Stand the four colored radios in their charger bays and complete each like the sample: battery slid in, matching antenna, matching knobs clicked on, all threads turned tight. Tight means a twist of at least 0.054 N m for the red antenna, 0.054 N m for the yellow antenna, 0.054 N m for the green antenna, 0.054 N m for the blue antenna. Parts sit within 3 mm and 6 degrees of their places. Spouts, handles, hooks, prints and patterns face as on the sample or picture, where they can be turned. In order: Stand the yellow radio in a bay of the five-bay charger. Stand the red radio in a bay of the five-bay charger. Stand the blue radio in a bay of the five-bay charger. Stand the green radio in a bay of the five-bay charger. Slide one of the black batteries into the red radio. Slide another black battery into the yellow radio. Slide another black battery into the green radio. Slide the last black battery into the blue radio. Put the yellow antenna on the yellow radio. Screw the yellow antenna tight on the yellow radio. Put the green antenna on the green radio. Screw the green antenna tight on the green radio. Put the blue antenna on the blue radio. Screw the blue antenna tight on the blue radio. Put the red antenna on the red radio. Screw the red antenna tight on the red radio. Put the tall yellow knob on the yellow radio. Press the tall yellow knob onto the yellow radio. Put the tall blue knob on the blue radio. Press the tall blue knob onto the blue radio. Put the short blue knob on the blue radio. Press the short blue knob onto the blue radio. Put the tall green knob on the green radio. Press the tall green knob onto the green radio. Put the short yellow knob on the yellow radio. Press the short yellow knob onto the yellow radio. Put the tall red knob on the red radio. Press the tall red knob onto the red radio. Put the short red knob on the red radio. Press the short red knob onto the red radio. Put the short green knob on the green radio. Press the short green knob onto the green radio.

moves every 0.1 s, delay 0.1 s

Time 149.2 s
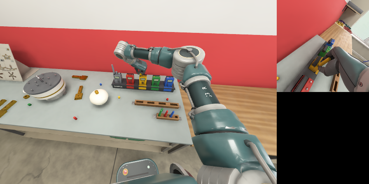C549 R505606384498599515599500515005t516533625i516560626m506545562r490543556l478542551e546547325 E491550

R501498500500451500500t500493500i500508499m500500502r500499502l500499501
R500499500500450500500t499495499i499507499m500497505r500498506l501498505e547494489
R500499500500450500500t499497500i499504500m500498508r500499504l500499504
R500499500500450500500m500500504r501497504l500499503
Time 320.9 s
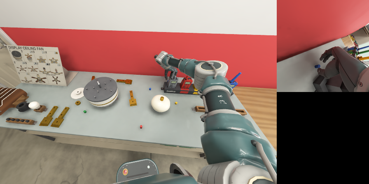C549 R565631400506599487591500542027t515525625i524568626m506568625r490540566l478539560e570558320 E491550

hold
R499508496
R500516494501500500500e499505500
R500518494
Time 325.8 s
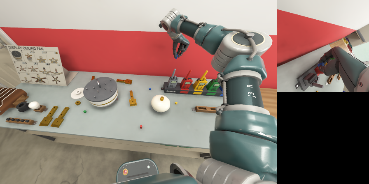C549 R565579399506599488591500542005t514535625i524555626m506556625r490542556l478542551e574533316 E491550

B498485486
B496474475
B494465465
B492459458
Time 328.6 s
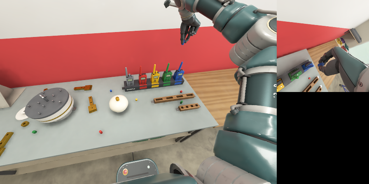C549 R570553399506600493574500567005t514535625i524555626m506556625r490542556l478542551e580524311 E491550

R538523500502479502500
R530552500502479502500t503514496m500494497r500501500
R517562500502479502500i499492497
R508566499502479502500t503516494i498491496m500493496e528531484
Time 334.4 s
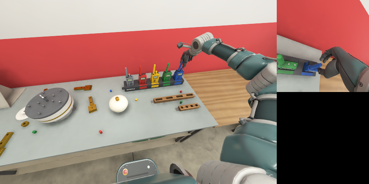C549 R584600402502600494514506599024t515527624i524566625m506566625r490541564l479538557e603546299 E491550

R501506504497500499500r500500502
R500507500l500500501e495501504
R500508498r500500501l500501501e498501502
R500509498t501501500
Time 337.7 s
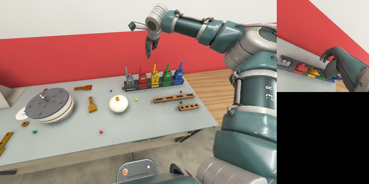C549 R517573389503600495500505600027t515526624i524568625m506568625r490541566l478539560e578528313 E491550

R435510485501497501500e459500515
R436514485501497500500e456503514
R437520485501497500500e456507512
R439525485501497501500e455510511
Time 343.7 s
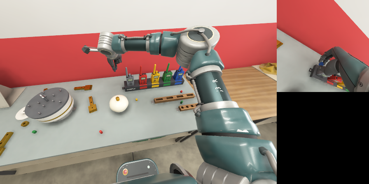C549 R465587375500600500489500599006t515536625i524557626m506557625r490542556l478542551e548531322 E491550

R554466509500502499500r500501500
R557470510500502499500
R559475510500503500500t501513496
R561479510500503500500e541498484
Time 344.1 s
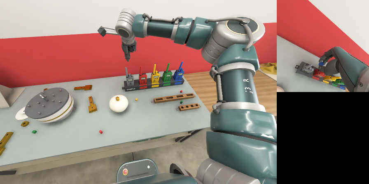C549 R488572380500600500492500600006t515536625i524558626m506557625r490543556l478542551e566525317 E491550

R562482511e538499483
R562485511500502499500e535502483
R563489511500503499500e533506483
R563491511500503500500e531508483
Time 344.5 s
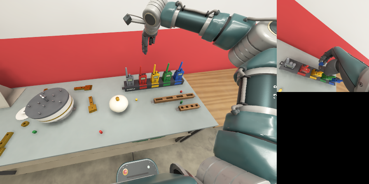C549 R511565384500600500495500600006t515535625i524558626m506557625r490543556l478542551e582526310 E491550

R563492511500502500500e528509483
R564494511500502500500e525508483
R564499511500503499500
R564504511500503499500
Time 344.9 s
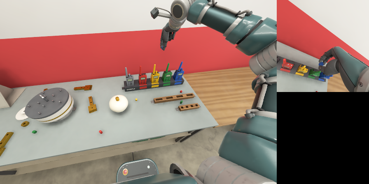C549 R541561391500600500499500600006t515535625i524558626m506557625r490543556l478542551e595529303 E491550

R562511511t502515495i498492497m499493497
R561517511500502500500t502517494i498491496m499492496
R556527510501503500500e513514491
R550536509501503500500t502517494
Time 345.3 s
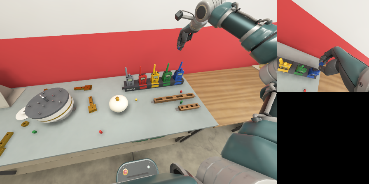C549 R568566396500600500503500600006t515536625i524557626m506557625r490543556l478542551e602535298 E491550

R541547506500503499500
R531554505
R519555503501502500500
R509551501501502500500t502512496i499493498m500494498e502516501
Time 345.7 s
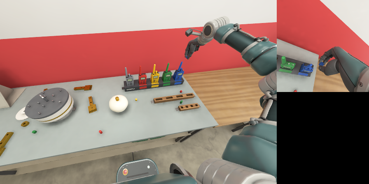C549 R586585400500600499506501600006t514536625i524557625m505556625r490543556l478542551e606542295 E491550

R503539499
R500526499
R499512498
R499503498
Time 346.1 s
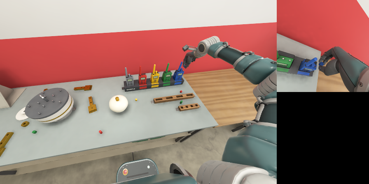C549 R589602401500600500508500600006t515536625i524558626m505556626r490543556l478542551e607548295 E491550

hold
hold
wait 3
R498499498
hold
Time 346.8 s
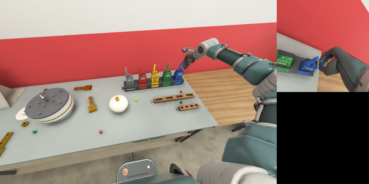C549 R589603401500600500508500600006t515536625i524558626m505556626r490543556l478542551e607548295 E491550

hold
R499498499
hold
hold
hold
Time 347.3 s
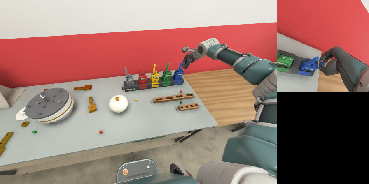C549 R589603401500600500508500600006t515536625i524558626m505556626r490543556l478542551e607548295 E491550

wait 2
R497501496
R495502495500501500500
R495503495
R495504496
R497505497
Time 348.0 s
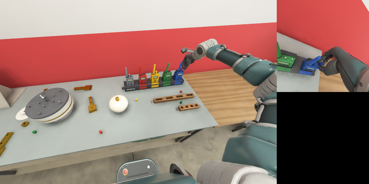C549 R588604400500600500509500600006t515536625i524558626m505556626r490543556l478542551e607548294 E491550

R499504498
R499505499
R499505499t502512497i498492497
R499503498
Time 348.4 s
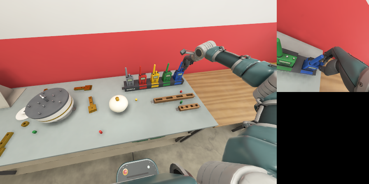C549 R587607399500600500509500600006t515536625i524558626m505556626r490543556l478542551e607549294 E491550

hold
hold
hold
hold
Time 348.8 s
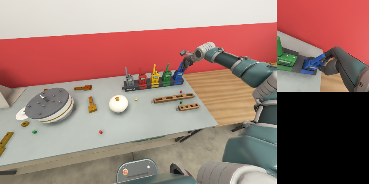C549 R587608399500600500509500600006t514535625i524557625m505556625r490543556l478542551e607549294 E491550

R499501499
R499502499
R499502499
hold
hold
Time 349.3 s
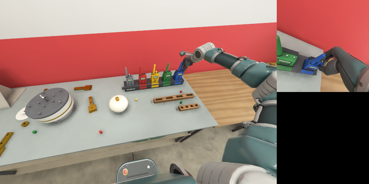C549 R587608399500600500509500600006t514535625i524557625m505556625r490543556l478542551e607550294 E491550

Rt501507498i499496499m500497499
Rt500499500i500500501m500499500
Ri500501500m500501500
Rt500499500i500502500m500502500
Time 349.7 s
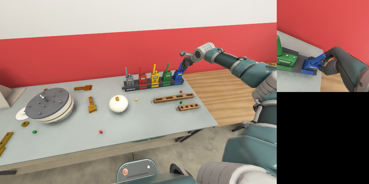C549 R587608399500600500509500600007t514534625i524557626m505556626r490543556l478542551e607550295 E491550

R499496498t500498500i500502499m500503500
R499492498t500497500i500503500m500503500
R499489499t501493500i500508500m500508500r500498503l500499501
R499489499i500507500r500497504l501498505
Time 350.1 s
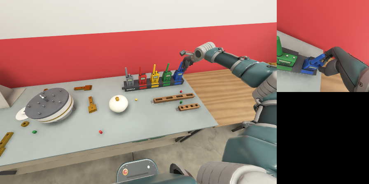C549 R587607399500600500509500600013t514532625i524560626m505559626r490543556l478542551e607549294 E491550

R499489500t501497499r500498507l500499504
R500490502499500499500m501502500l500499503
R501494507496500498500r500500504l500500502
R501497512494500498500
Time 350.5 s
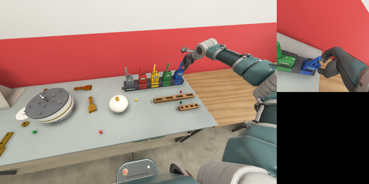C549 R588603400500600500509500600024t515527625i524567626m506566626r490540563l478540556e607548295 E491550

R501500512494500498500r500500502l500500502
R501502510496500499500r500500502
R500505504498500499500l500500502e489500511
R500508500l501500501
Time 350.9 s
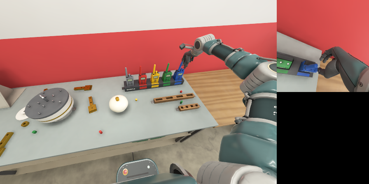C549 R589603405502600492509508599024t515527624i524567626m506566626r490540565l478540558e600548302 E491550

R500508498l501500501
R500510498
R501512498
R501516498
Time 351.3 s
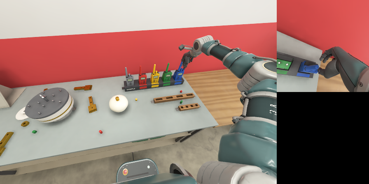C549 R589605406503600492509508599024t515527624i524567626m506566626r490540566l479540559e599548304 E491550

R502519498t500500501
R502521498
R503523498
R503525498
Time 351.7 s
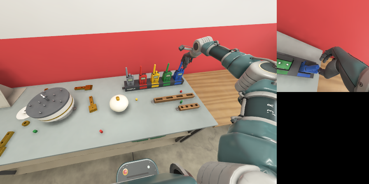C549 R589606407502600491509508599024t515527624i524567626m506566626r490540566l479540559e599549306 E491550

R503526498
hold
hold
R502514498t501498502i499501500m500501500
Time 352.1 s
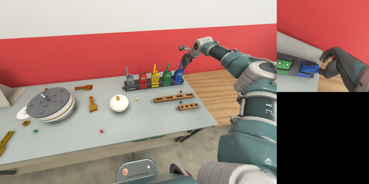C549 R589606407501600491509509599024t514528624i524567626m506566626r490540566l479540559e599549307 E491550

R502500498500501498500t501497502
R501483499501504498500
R498463496502508499500t500496501e504482494
R495444490503514500500t500500499e504474493
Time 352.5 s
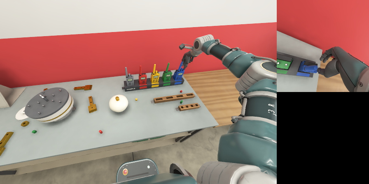C549 R590605405502599489510510599026t516526625i523568626m506567626r490540566l479540559e599547304 E491550

R495438481503519500500
R494446469502521500500
R491458458501521500500
R490479447501521500500t499500500
